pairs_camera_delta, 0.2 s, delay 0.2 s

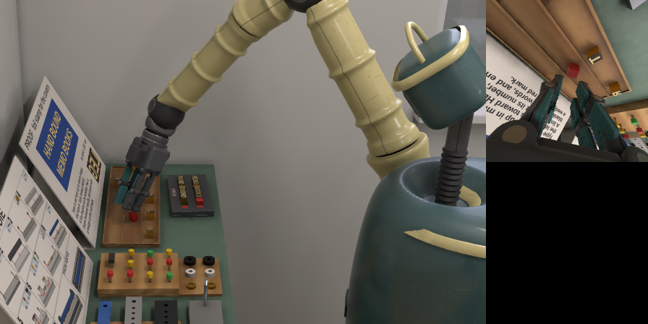R -271 91 1917, -40 91 10, 67 36 -65, 24. Base. Camera 997, 5 -90 -43

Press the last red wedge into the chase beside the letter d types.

position x=-1 y=+15 z=+7 | base forward=+0 left=+0 turn_left=+0.0
